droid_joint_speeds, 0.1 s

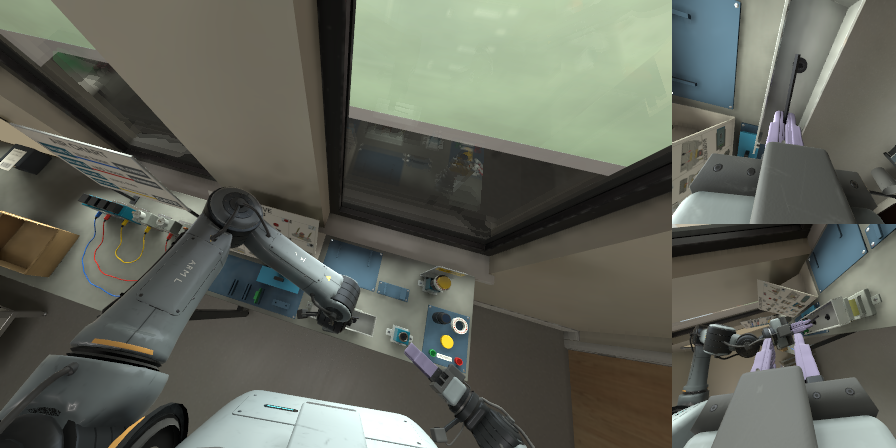R joints 8 84 -112 132 46 20 109, 146 -198 311, 58 74 -34, -21 -26 -94, 30. L joints 70 2 -124 110 -63 -31 104, 207 14 164, 0 0 -100, -100 5 0, 4. Torso joints 665. Base. Head 8 69. Camera 215 8 966, 36 5 -93, 14 -99 0

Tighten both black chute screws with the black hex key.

[0.00, 0.00, 0.00, 0.00, 0.00, 0.00, 0.00, 0.68, -0.06, 0.07, 0.09, -0.02, -0.07, -0.05, 0.45, 1.00, 0.000, 0.000, 0.000, 0.00, 0.00, 0.00]
